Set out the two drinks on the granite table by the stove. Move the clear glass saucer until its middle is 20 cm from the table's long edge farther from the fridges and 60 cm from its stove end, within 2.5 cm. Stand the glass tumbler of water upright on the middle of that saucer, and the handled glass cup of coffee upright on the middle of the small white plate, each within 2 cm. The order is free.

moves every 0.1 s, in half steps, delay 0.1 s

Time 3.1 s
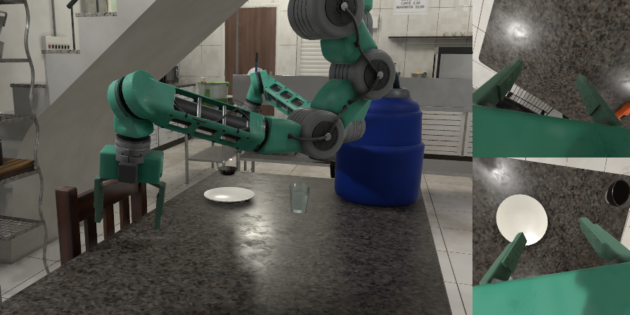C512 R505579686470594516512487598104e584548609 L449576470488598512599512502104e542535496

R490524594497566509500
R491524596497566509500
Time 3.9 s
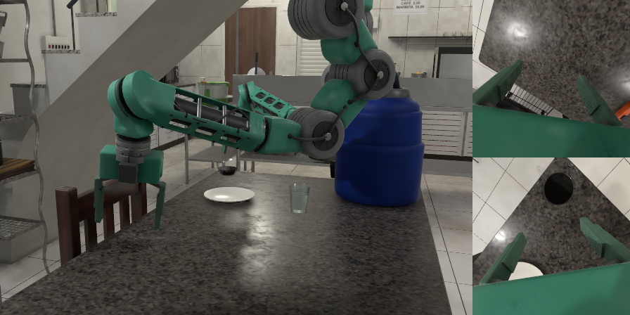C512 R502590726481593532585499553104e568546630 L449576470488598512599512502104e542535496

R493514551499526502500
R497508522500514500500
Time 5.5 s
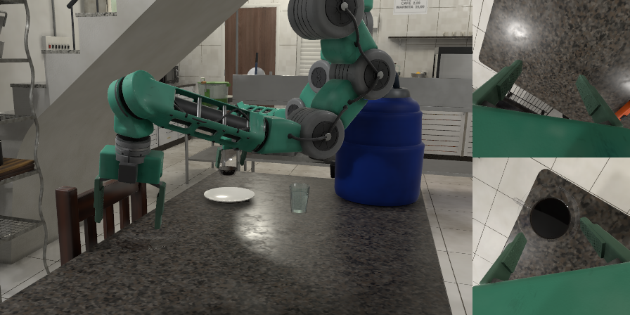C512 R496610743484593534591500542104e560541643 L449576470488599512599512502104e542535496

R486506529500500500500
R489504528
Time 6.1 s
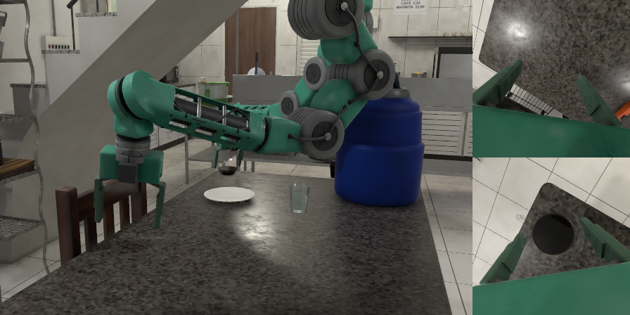C512 R493612749484593534591500542104e556536651 L449576470488599512599512502104e542535496

R500500500500500500460
R499498502500500500460
R500500500500500500460
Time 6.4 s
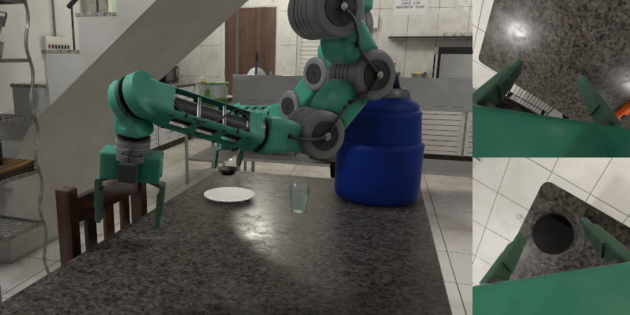C512 R493612749484593534591500542104e556536651 L449576470488599512599512502104e542535496

R500500500
R500500500500500500460
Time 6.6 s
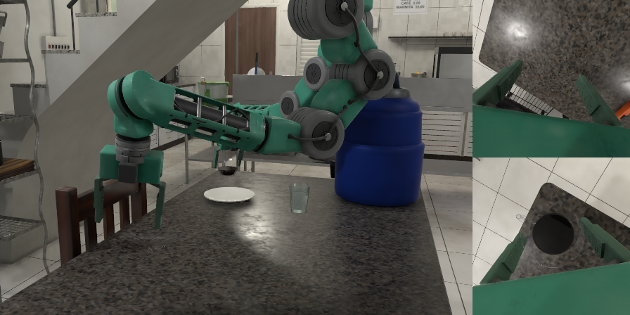C512 R493612749484593534591500542101e556536651 L449576470488599512599512502104e542535496

R500500500500500500490
R500500500500500500490
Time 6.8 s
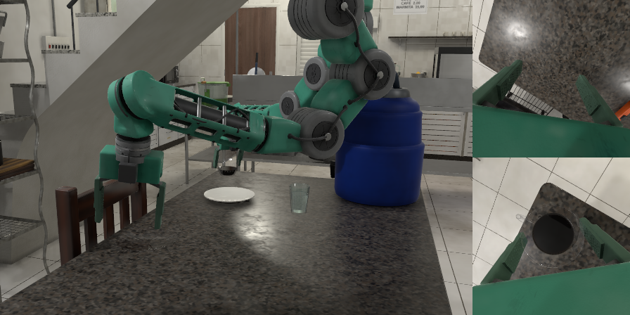C512 R493612749484593534591500542101e556536651 L449576470488599512599512502104e542535496

R500500500500500500490
hold
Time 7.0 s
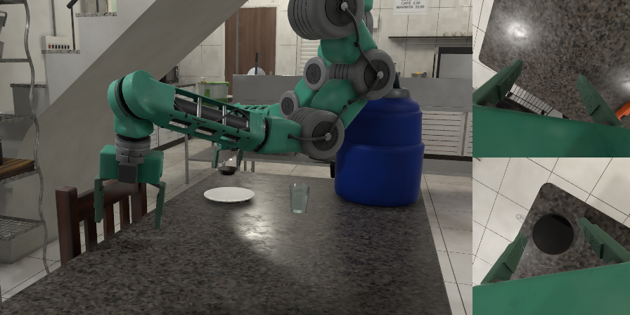C512 R493612749484593534591501542101e556536651 L449576470488599512599512502104e542535496

hold
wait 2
R499492497
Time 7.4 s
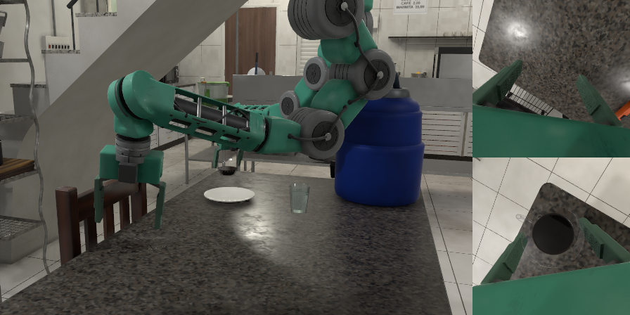C512 R493612749484593534591501542100e556536651 L449576470488599512599512502104e542535496

R499480496
R499458489
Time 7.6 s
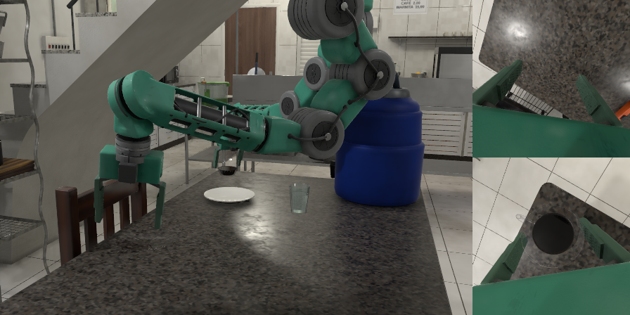C512 R493611749484593534591500542100e556536650 L449576470488599512599512502104e542535496

R501442479
R502444456500494500500
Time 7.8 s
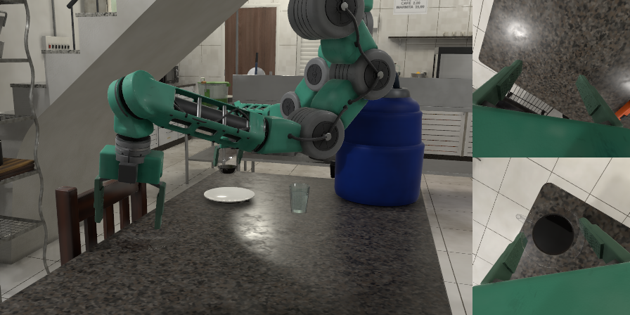C512 R493608748484593534591500542100e556537649 L449576470488599512599512502104e542535496

R504456432500488500500
R504476406500484500500
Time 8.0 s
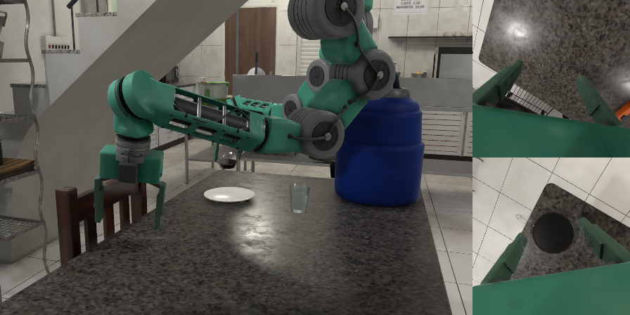C512 R494601743483592534590500544100e560541642 L449576470488599512599512502104e542535496

R504490389500484500500
R504500381498482499500
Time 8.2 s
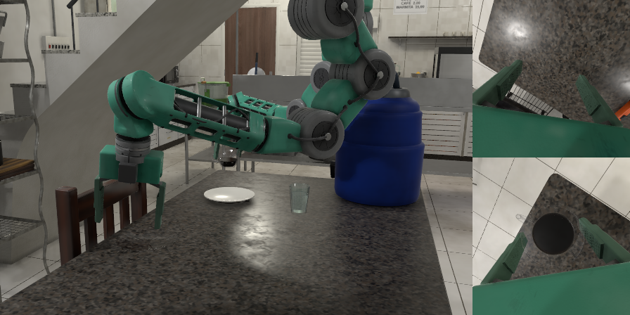C512 R494599736481592534588500548101e562542639 L449576470488599512599512502104e542535496

R505500379498482499500
R504500381500482500500
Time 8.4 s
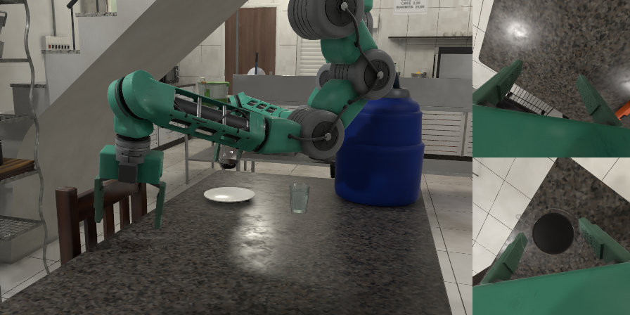C512 R494599721479593532584500554101e569547627 L449576470488599512599512502104e542535496

R504500381500482500500
R505502379498480499500
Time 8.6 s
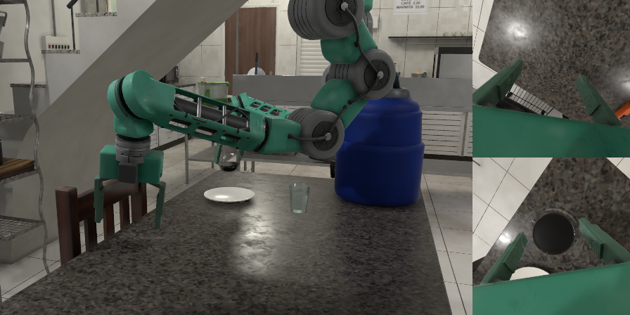C512 R495599710477592531581500559101e574549619 L449576470488599512599512502104e542535496

R505500379498480499500
R505498379500482500500
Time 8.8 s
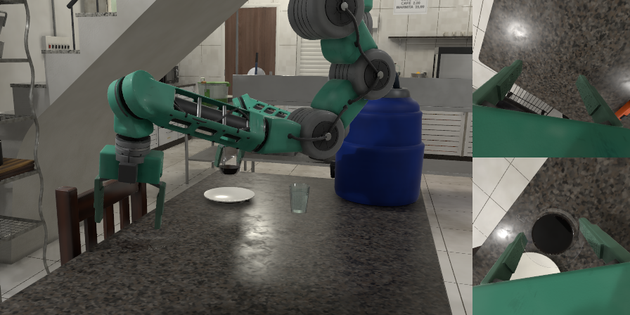C512 R495599701476593529578500563101e577550616 L449576470488599512599512502104e542535496

R505500379499482502500
R506502382499482502500
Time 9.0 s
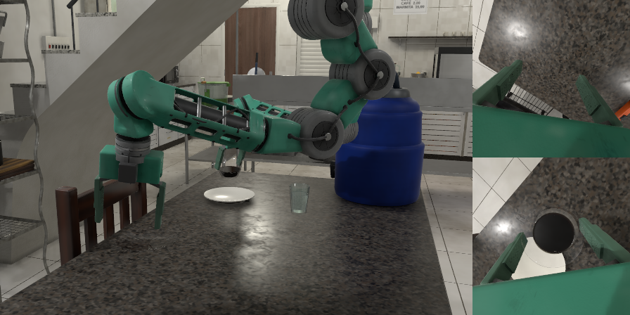C512 R495599689474593528574500568101e583550610 L449576470488599512599512502104e542535496

R505504390498482499500
R504512406498488499500
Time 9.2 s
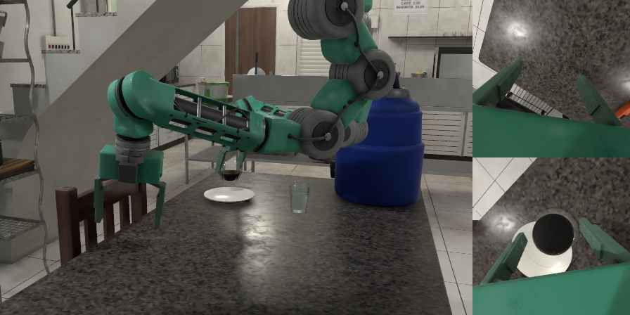C512 R496599674472592526568500573101e592549603 L449576470488599512599512502104e542535496

R502518427500494500500
R502520450
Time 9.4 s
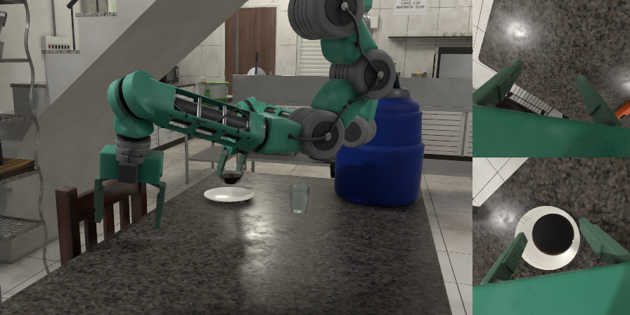C512 R496601666471593525566500575101e597549602 L449576470488599512599512502104e542535496

R502516469500498500500
R500506487
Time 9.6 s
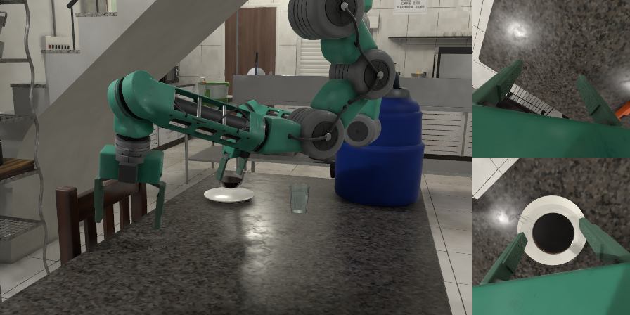C512 R497603661471592525565500576100e599548601 L449576470488599512599512502104e542535496

R499502496
hold
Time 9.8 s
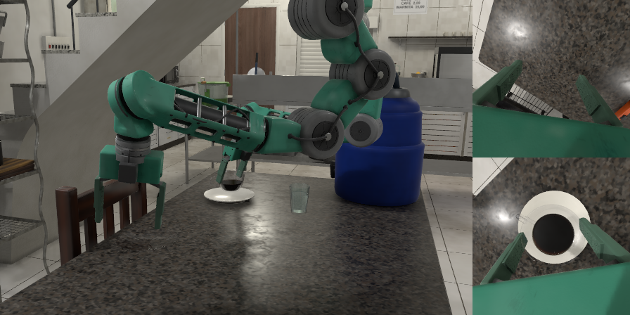C512 R496603660471593525565500576100e599548601 L449576470488599512599512502104e542535496

hold
R500504500
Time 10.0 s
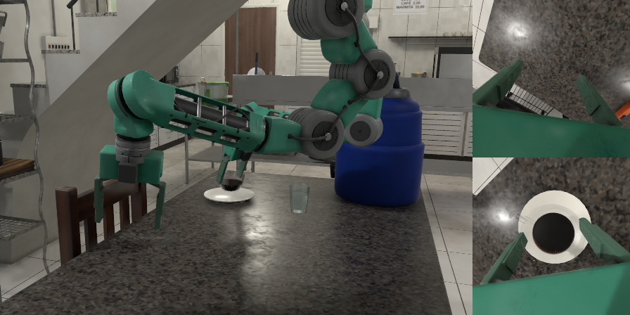C512 R496603660471593524565500576100e599548601 L449576470488599512599512502104e542535496

R501512503
R501522503
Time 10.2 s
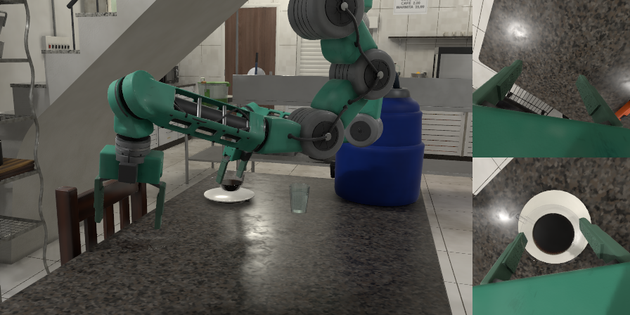C512 R496604660471593524565500576100e599548601 L449576470488599512599512502104e542535496

R501526504
R501524503
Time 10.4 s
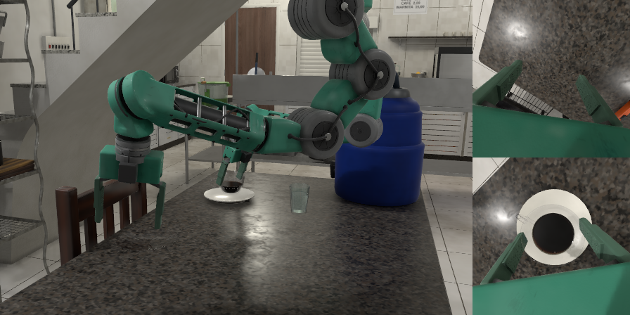C512 R497607660471593524565500576100e599549601 L449576470488599512599512502104e542535496

R501518503
hold
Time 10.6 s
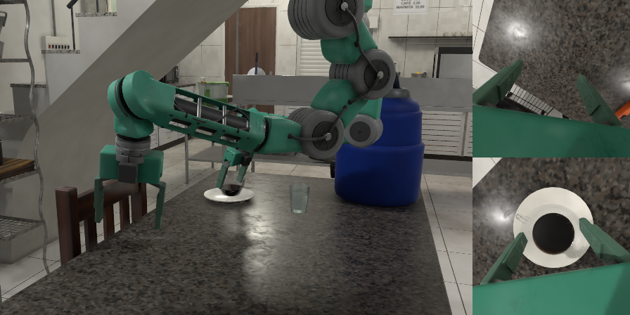C512 R497609661471593524565500576100e599549601 L449576470488599512599512502104e542535496

hold
R500502500
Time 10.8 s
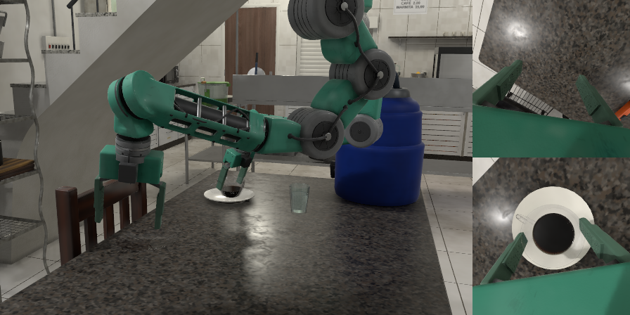C512 R497610661471592524565500576100e599549601 L449576470488599512599512502104e542535496

hold
hold
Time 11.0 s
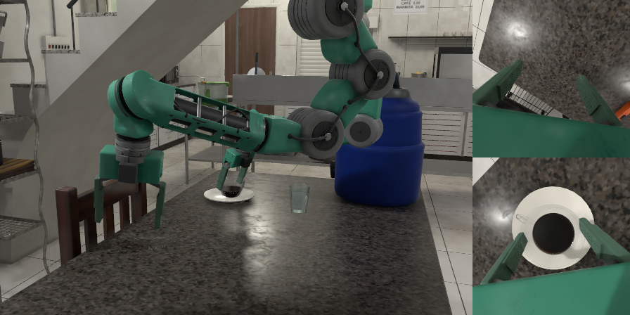C512 R497610661471592524565500576100e599549601 L449576470488599512599512502104e542535496

R500502500500500500510
hold
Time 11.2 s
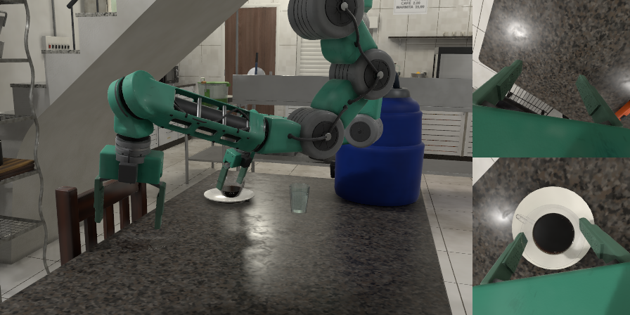C512 R497610661471592524565500576100e599549601 L449576470488599512599512502104e542535496

R506500496
R517496487
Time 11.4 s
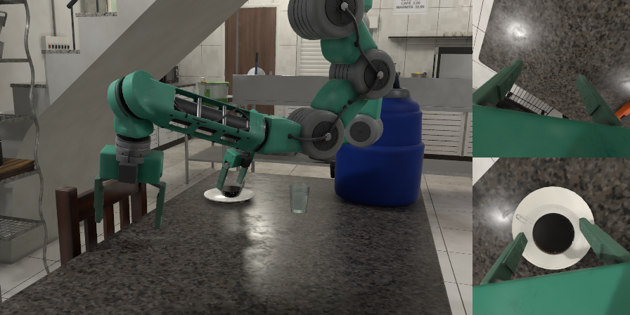C512 R497610661471592524565500576100e599549601 L449576470488599512599512502104e542535496

R529486478
R536472470
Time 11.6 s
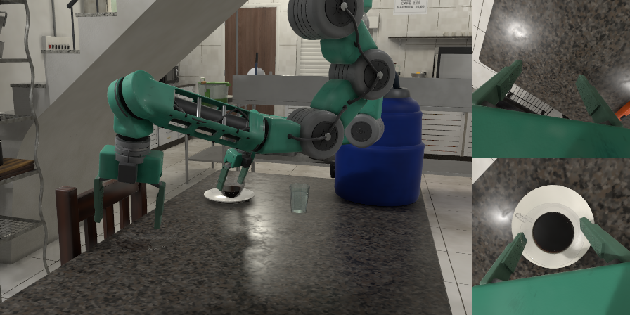C512 R498609660471592524565500576104e600548600 L448576470488598512599512502104e542535496

R533446471
R527416475
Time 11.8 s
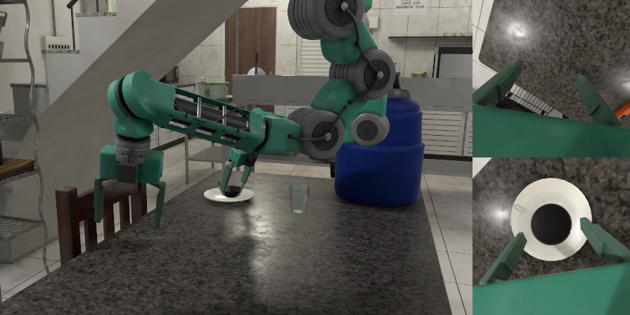C512 R501607657471592524565500576104e604547599 L449576470488599512599512502104e542535496

R523394482
R520388484
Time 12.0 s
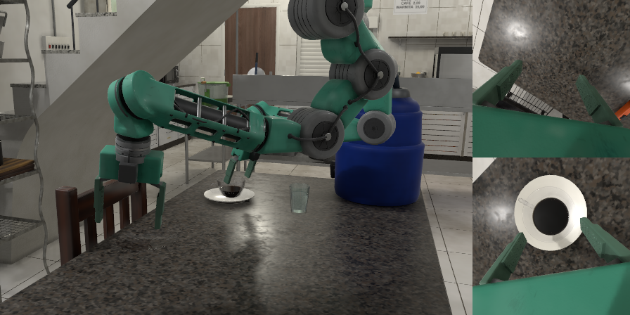C512 R505597654471592525565500576104e609544597 L449576470488599512599512502104e542535496

R517406487
R512432489
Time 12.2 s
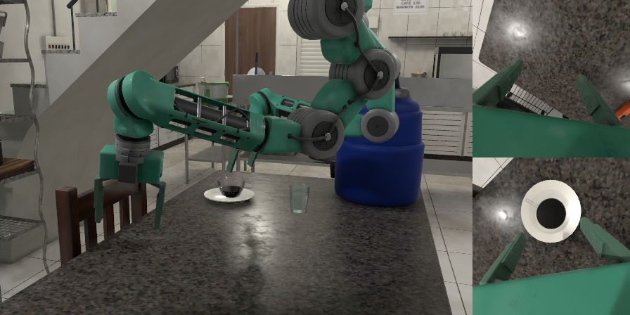C512 R507586652470592525565500576104e610543597 L449576470488599512599512502104e542535496

R506460494
hold
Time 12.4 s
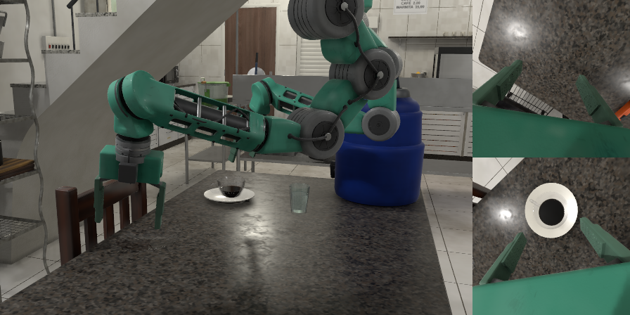C512 R508580651471592524565500576104e610543597 L449576470488599512599512502104e542535496

hold
hold
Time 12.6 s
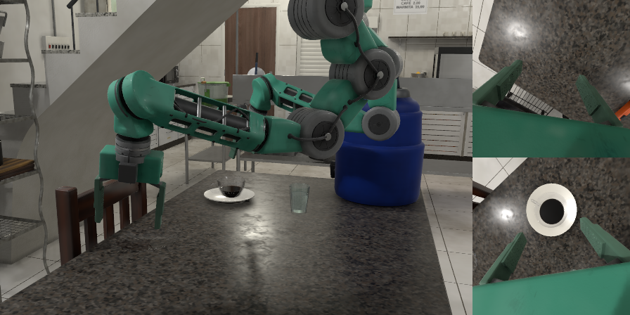C512 R508579651471592524565500576104e610543597 L449576470488599512599512502104e542535496

hold
R500498500
B499500499
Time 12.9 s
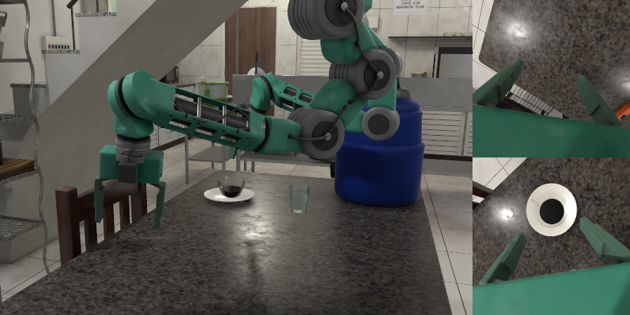C512 R508579651471593524565500576104e610543597 L449576470488599512599512502104e542535496

B493502491
B480507475
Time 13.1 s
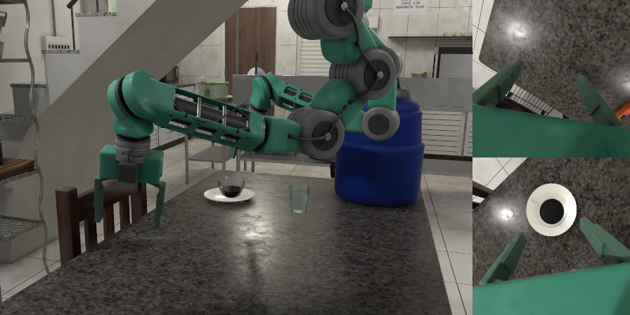C512 R509578651471592525566500576104e611543596 L448576471488598512599512501104e543535496

B466512458
B455517445
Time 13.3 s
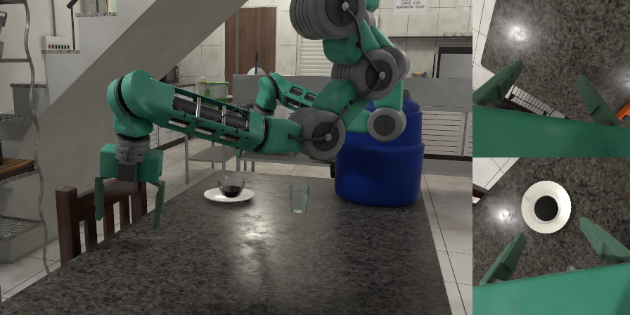C512 R521578650473592526570500572104e619543589 L449576474489599513599512495104e545535493

B449520436
B447521433
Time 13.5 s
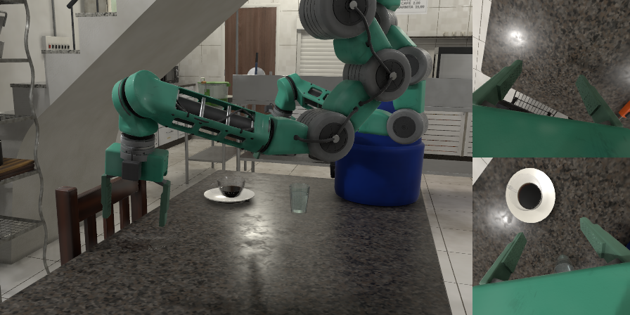C512 R535579647474593528575500567104e625543583 L451576477490599514599512488104e547535490

B449520436
R497500501 B455518444
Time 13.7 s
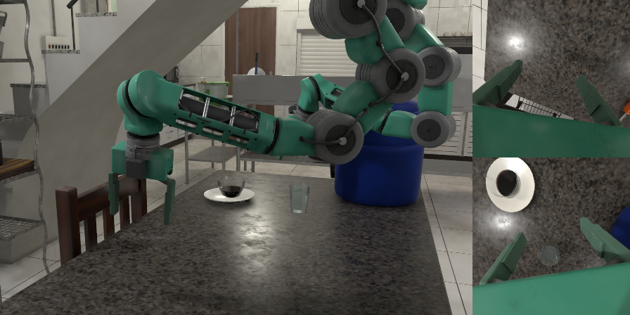C512 R554579642477593530581500559104e637543569 L454576480491599514597512478104e550535485

B466513457
B480507474
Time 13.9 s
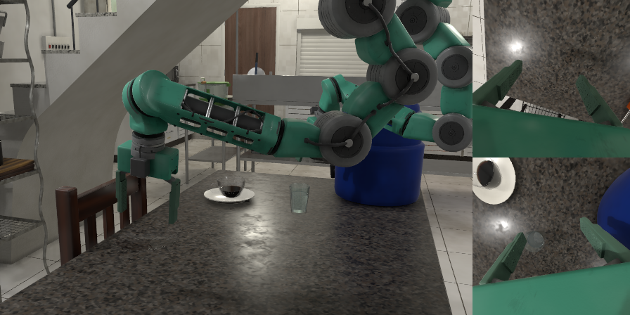C512 R572579634480593532586501551104e650543551 L457576483493599515595512470104e553535477

B493503489
hold
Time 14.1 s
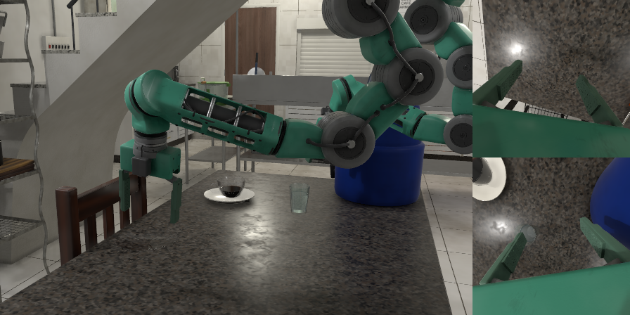C512 R575579633481592533587500549104e651543548 L457576484493599515594512468104e553535476

hold
hold
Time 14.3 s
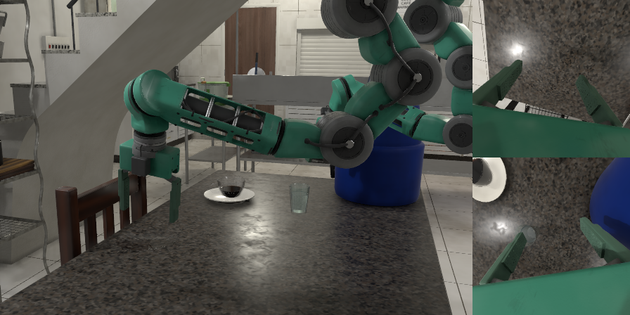C512 R574579634481592533587500549104e651543548 L456576485493598516594512468104e553535476

hold
hold
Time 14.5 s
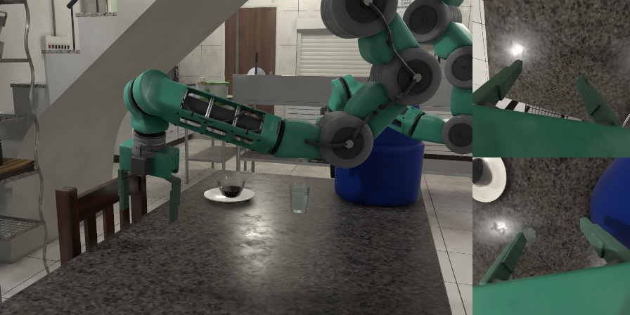C512 R574579634481592533587500549104e651543548 L456576484493599516594512468104e553535477

hold
L494504513502494501484
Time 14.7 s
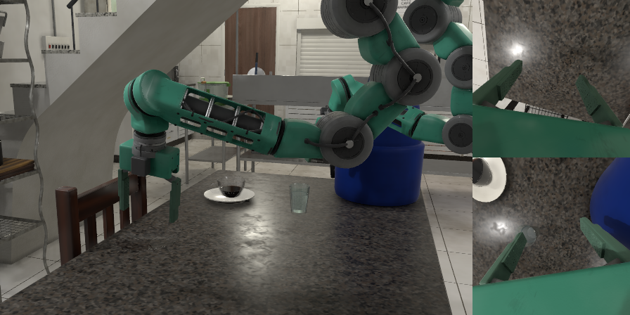C512 R574579634481592533587500549104e651543548 L456576484493599516594512468104e553535477

L486512529504484501500
L472522558506468500500
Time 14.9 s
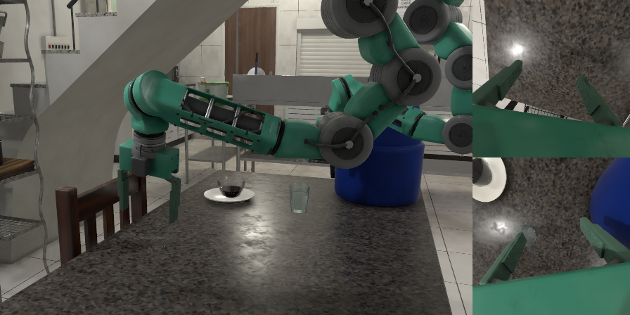C512 R574579634481593533587500549104e651543548 L456577486492598516595512470104e553535477

L462532582510454501500
L454538599512444502500
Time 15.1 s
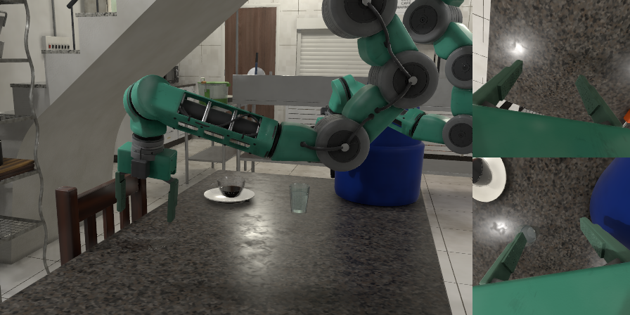C512 R574579634481592533587500549104e651543548 L453579492490598517598513483100e552536477

L452540604514438503500
L449540607516434503500
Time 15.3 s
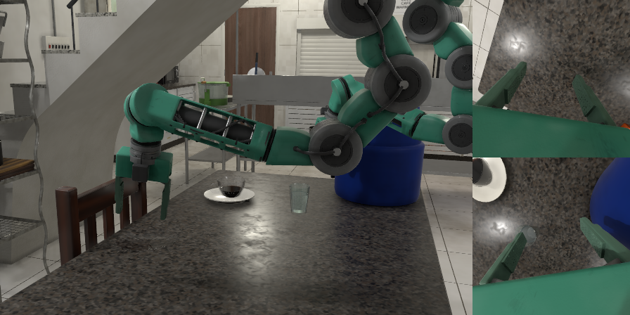C512 R574579634481592533587500549104e651543548 L448583502486597519599513503088e550538477

L448540605516434503500
L448540603516432503500
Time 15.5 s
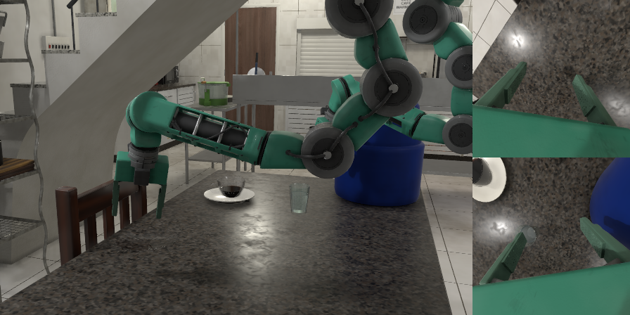C512 R574579634481592533587500549104e651543548 L442588515480596520594513531088e545541480

L449540601516434503500
L452538600515434505500
